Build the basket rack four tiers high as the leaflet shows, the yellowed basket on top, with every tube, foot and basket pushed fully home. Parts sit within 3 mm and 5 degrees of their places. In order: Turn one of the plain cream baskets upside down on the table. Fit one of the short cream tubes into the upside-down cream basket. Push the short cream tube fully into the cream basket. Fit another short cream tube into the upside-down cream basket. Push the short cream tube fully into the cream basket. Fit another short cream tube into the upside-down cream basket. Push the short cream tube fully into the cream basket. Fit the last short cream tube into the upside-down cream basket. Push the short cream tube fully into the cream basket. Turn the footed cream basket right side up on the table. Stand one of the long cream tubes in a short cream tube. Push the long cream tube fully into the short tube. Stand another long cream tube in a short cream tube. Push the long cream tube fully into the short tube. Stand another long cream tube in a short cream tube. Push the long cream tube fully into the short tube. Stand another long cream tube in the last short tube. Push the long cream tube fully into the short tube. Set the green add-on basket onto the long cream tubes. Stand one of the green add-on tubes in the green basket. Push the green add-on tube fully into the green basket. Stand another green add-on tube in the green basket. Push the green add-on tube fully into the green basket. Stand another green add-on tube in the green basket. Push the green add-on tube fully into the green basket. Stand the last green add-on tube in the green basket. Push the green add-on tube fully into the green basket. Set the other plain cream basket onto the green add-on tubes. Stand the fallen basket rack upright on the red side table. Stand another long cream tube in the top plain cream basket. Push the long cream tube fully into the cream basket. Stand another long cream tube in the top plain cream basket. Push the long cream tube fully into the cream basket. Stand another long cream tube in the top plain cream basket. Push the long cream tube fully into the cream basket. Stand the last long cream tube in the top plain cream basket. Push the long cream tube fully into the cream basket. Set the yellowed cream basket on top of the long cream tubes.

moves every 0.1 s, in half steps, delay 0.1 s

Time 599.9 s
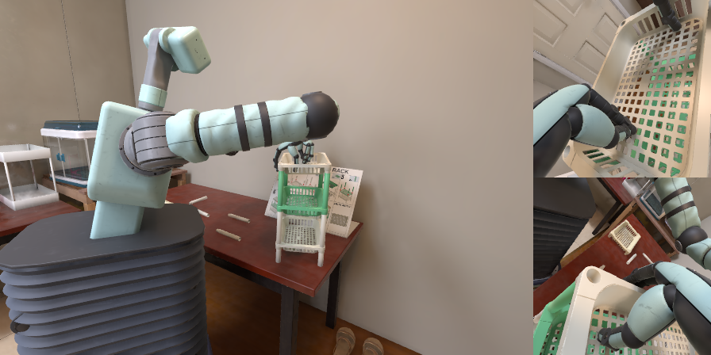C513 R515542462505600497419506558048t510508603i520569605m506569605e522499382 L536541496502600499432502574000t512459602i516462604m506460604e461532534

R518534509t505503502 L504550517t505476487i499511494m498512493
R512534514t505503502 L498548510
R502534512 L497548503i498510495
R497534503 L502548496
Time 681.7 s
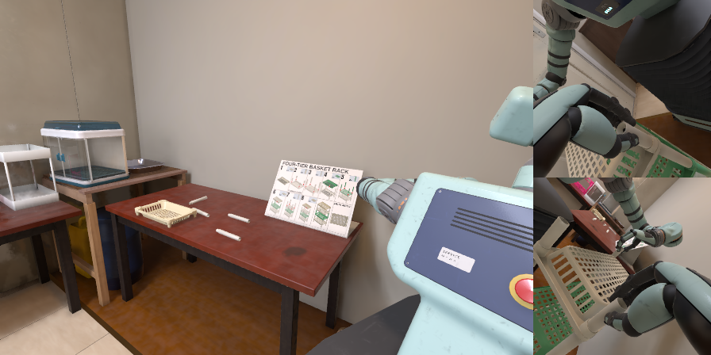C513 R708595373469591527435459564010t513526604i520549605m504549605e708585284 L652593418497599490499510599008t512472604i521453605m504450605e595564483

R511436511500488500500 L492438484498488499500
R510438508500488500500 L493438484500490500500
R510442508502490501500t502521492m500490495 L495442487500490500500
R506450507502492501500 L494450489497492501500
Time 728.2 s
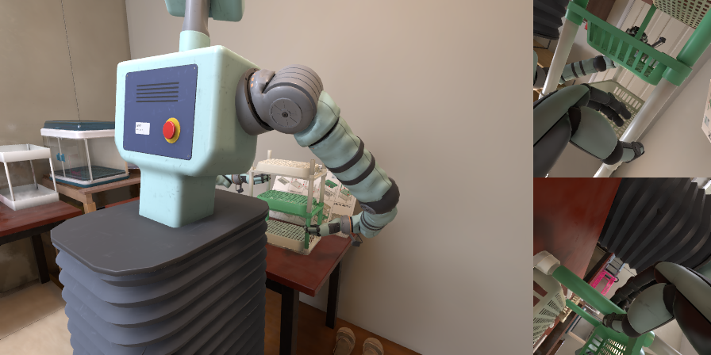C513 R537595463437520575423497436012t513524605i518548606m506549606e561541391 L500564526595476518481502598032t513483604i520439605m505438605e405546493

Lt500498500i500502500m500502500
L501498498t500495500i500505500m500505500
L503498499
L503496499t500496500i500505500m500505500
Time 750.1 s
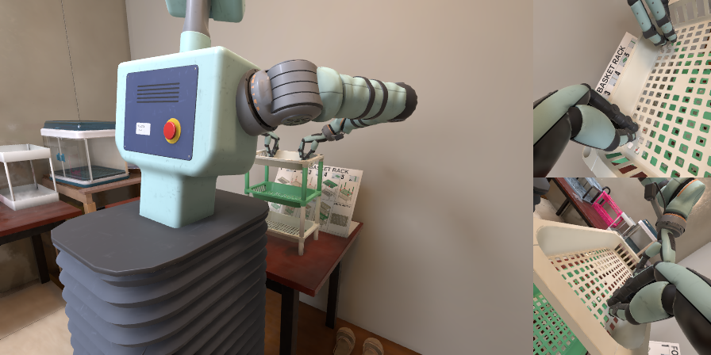C513 R535538493474596510410472535000t513538604i520544605m505544605e575489412 L504539513500600500411500455000t512465604i520461605m505458605e411486519

R500516500 L502514501
R501518503 L501518503
R501524503t501513495i498493497m500494496 L501522503499500502500t501492497i500502499m500503499
R500528504t503521489i497487494m499488493 L502528505t502482492i498507496m499508496
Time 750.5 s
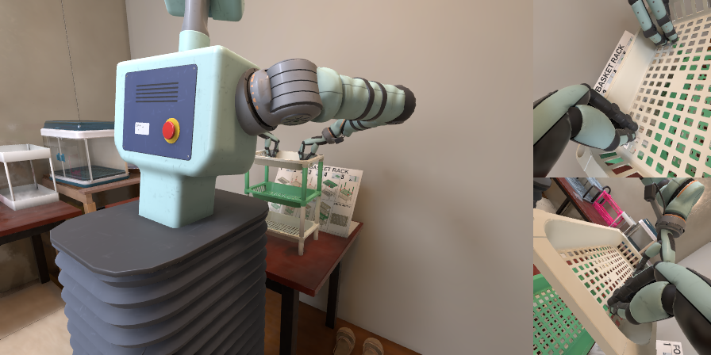C513 R535541493474596511410472535000t513540603i520545606m505544605e574491412 L504541513501600501411501455000t512465604i520459605m505458605e411488519

R501532507t504524486i496485493m499486492 L504534506t504472486i496512494m499512493
R505536509 L501538507t504473486
R506534507 L501534509
R507536503t502517490i494489495m499491495 L498536510i497510495
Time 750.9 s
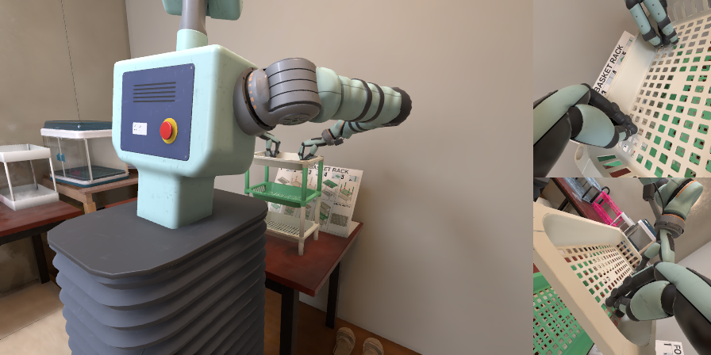C513 R535542494473596511411471535000t515551599i523542604m505537601e573492414 L505542513501600501411501455000t512459602i518462604m504460604e412490519

R510536506t501510494 L500536515
R512536512t501507495m500498499 L503536519
R504536517i495488494 L496536520
R498536516499500497500 L491534518
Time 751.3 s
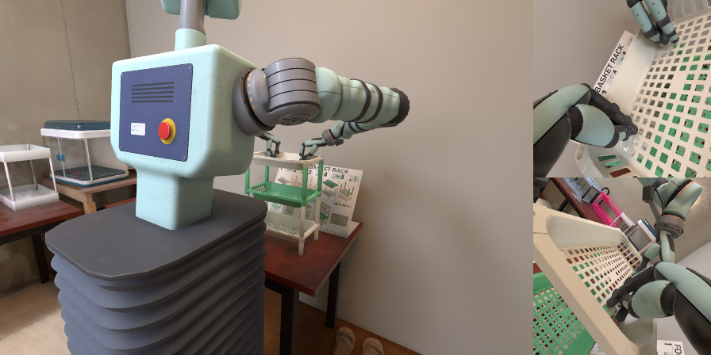C513 R535542494473596511411471535000t514556596i521542604m504534599e573493415 L505542514501600501411502455000t512459602i519463603m504460604e412490519

R494536508t502505497i496491496m500499500 L486534512
R494534498t501498502i497496499m500503502 L485534505
R501534492t499490506i499501501m500506504 L490534498
R508534490t499486507i501504501m501509504 L499534493
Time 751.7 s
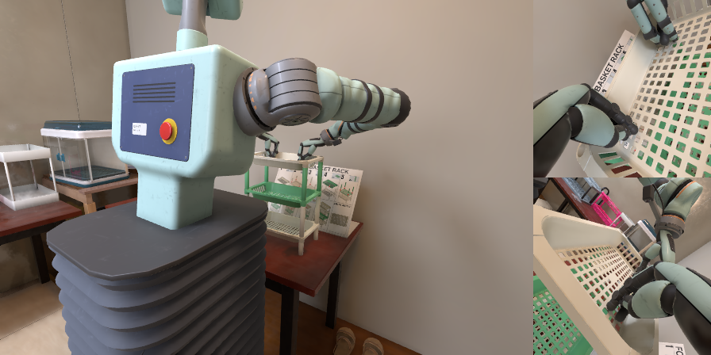C513 R533542494473596511411471535000t513555597i519538603m504534600e573493415 L504542514502600501411502455000t512458602i519463603m504460604e411490519

R516534493t499486507m500508504 L507534494m500510494
R521534496t498487506i502503500m500508503 L512534496
R521532502 L516534504
R520532510i501501500 L515534511
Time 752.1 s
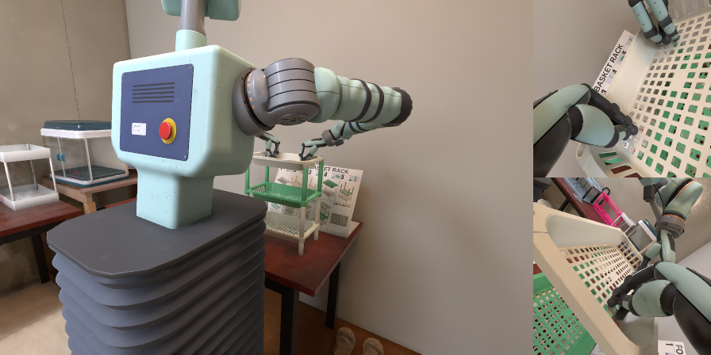C513 R535542493473596511411471535000t513552600i521543603m504537601e574493413 L505542513501600501411501455000t512458602i519464603m505460604e412490519

R515532517 L510534517i497508496
R507532520 L502534520
R498530516 L495534517
R491530511 L488534512
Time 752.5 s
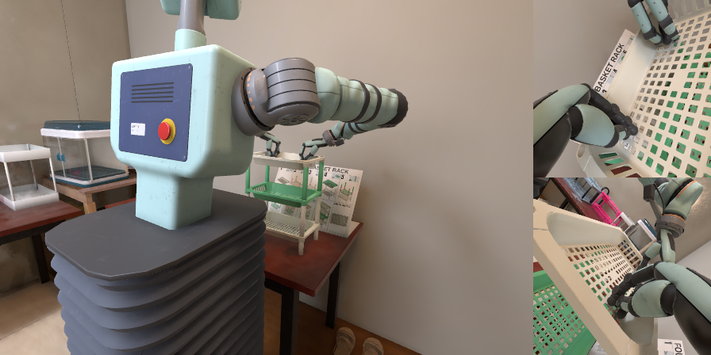C513 R536542495473596511411471535000t514549601i522543602m504538601e572493416 L506542515501600501411501455000t512458602i519464603m505460604e413490519

R490530504 L485534505
R493530497 L487534501
R500530496 L494534500
R507530494t497491503i501502502 L501534498
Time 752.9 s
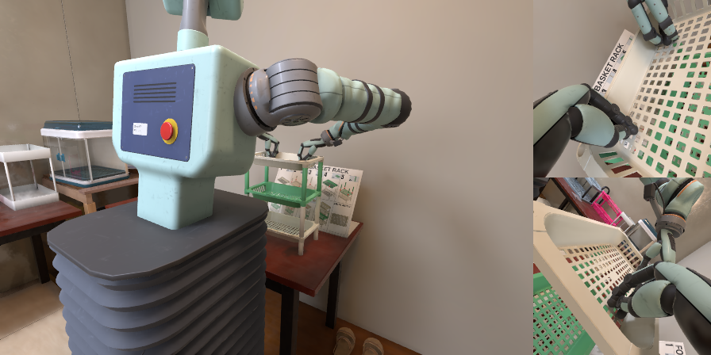C513 R534543494473596511411471535000t513549601i521541601m504538600e573493415 L504542514501600501411501455000t512458602i519464603m505459604e411490519

R511530500i502502502 L504534502
R510530506 L503534508
hold
L501534507
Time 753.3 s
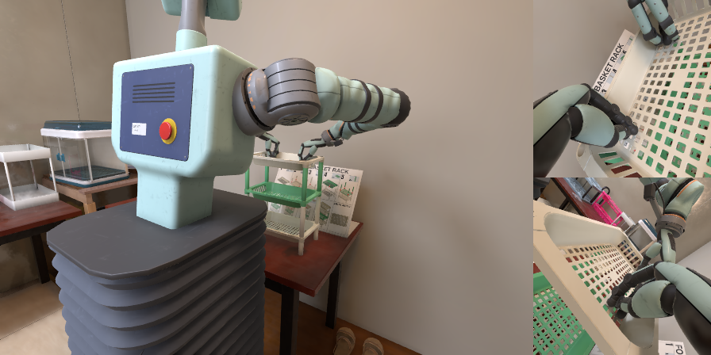C513 R534543494473596511411471535000t513548601i522542602m504538600e573493414 L505542514501600501411501455000t512458602i519464603m505459604e412490519

hold
R507530503m499505503
R506526502 L500530504
R503512497 L497516501
R499492493t497492503 L493496495
R497470492m500505503e506472492 L493472495
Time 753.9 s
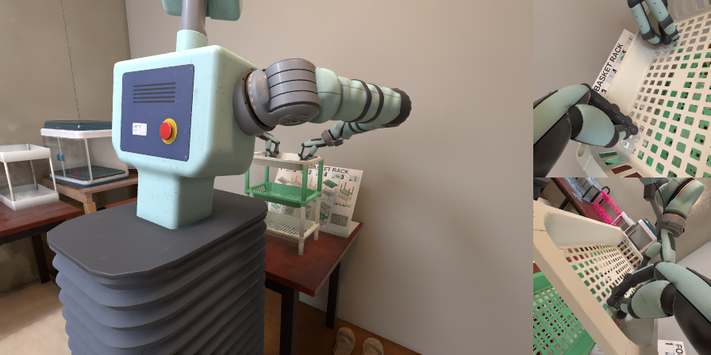C513 R535542494473596511411471535000t513547601i522542602m504538601e574493414 L505542514500600501411501455000t512458602i519464603m505459604e412490519

R497446492 L496448494
R495428491 L495430491
R494430493 L494430493
R497456497 L497456497
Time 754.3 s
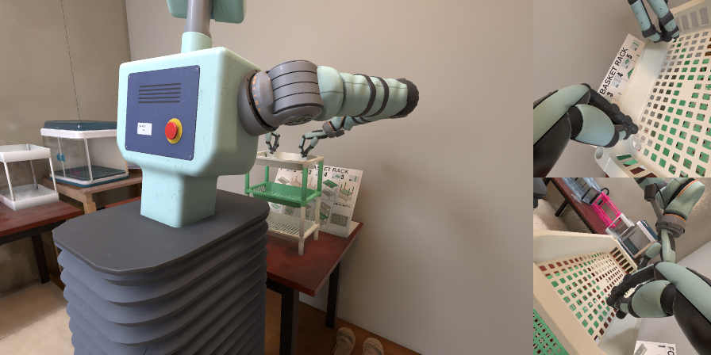C513 R535533493474596511411472535000t514547602i523543603m504538601e575485411 L504533514500600500411500455000t513458602i519463604m505459604e410483519

L502488501
hold
Lt503481490i497508496m499509495
Lt501489494i499504498m499505497
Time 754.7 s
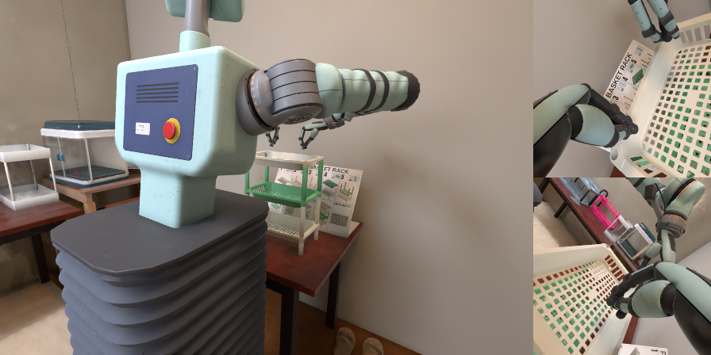C513 R535527493474596510411472535000t514547602i523543603m504538601e575482411 L504527513500600500411500455000t513458602i519463604m505459604e410480519

Lt500497498i501500500m499501500
Lt499503500i502498501m500498501
R499502497 L497502497i501498501m500498501
R499502497m500505502
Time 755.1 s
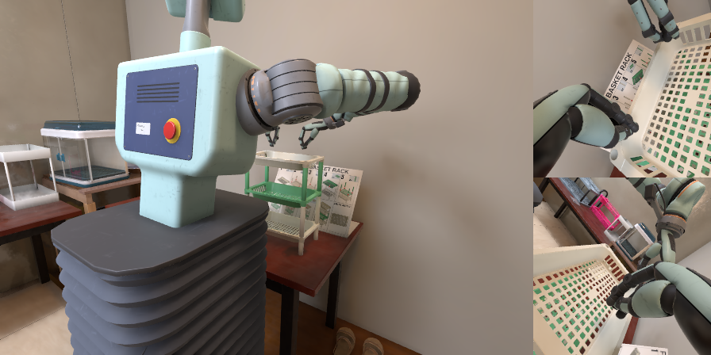C513 R535527493474596510411472535000t514547602i523543603m504538601e575482411 L504527513500600500411500455000t512459602i521461605m504458604e410480519

Li501499500
hold
hold
R506488481500498504500m501504502 L481490509502498501500t498503500i502496501m499498501
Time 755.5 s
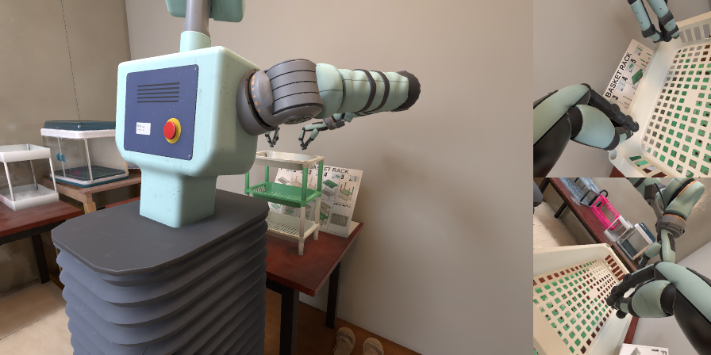C513 R535528493474596510411472535000t514547602i523543603m504539601e575483411 L504528513500600500411500455000t512460602i521461604m504457605e410480519

R514476460501494509500 L461482525t498512502i503488503m500489503
R523464440500492511500 L441474538502496501500t498527502i503474504m499479503
R527456425500492511500 L425470551503492503500t499531501i502467502m500475501
R529452419501494509500 L418474557505492504500t500524500i500474500m501483499
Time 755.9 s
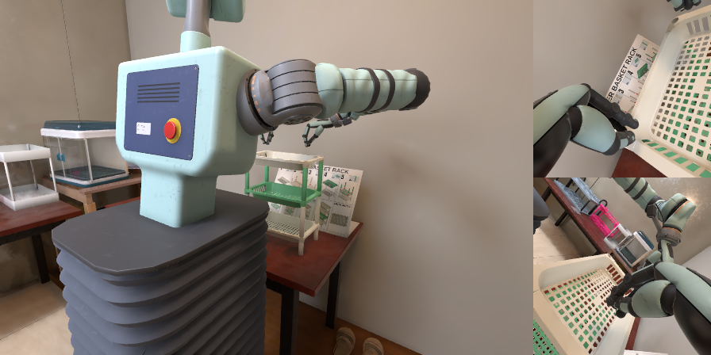C513 R538523485469594510411467532000t514546602i523543603m505539601e578482404 L496524519499600501412500453009t510471604i523452607m503447607e402478518

R530452417500496504500 L417480559505492504500t501513499i499485498m501487498
R529450419500498500500 L417488559505490504500t501506500i498496498
R529452419500502496500 L417498559505488504500t501502500i498495498m501496499
R528452421497506492500t495493502 L418510557504488506500i499497498
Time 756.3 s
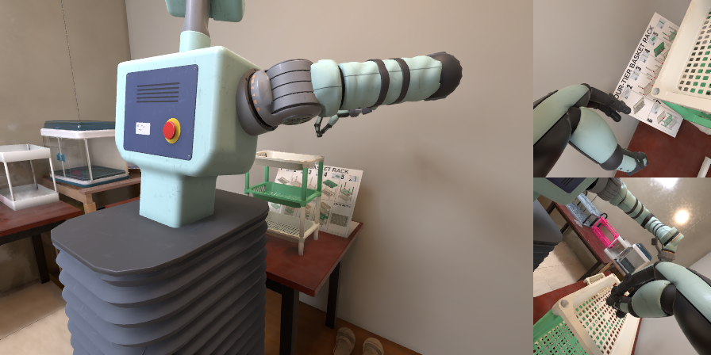C513 R544512468465593510411464529000t514546602i523543603m505539601e582476387 L478520532497600505415500447053t511494604i522430608m504427606e385475513

R526454426496506490500i501501501m500504503 L421522554506488507500m501500500e455494477
R518466445498506490500 L429540551507486505500t501500501
R512478466499504493500 L440556545507486505500i499500500m500501500
R507490483 L455574536508486508500i499500500
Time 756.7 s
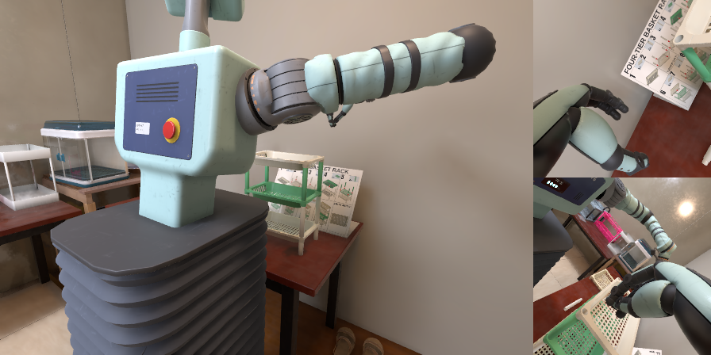C513 R550504453473596511411470534000t514546602i523543604m504539601e581470370 L461526544493599508421499439056t512495604i521427606m505426606e374474508

R502496494498500499500 L467586527506486507500t501499500
L481594516507486505500
L491598505507488505500
L503600497505490504500
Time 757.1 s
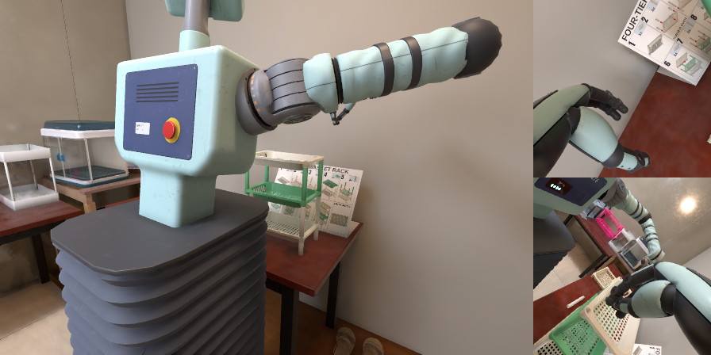C513 R551503451474596511410472535000t514546602i523543604m504538601e580469368 L453545551487599511428498431055t513494604i520427606m505427606e373480509

L509600493506490502500
L515600489506490502500
L521600485506492502500e544570514
L525600482506492502500e548572509
